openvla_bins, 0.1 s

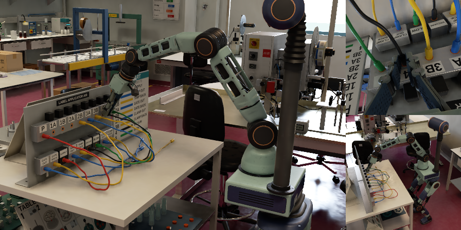R -278 -17 1857, -47 76 45, -46 22 -86, 13. Base. Camera 678, 3 -97 -26

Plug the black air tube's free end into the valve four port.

129 129 128 128 128 128 48 128 128 128
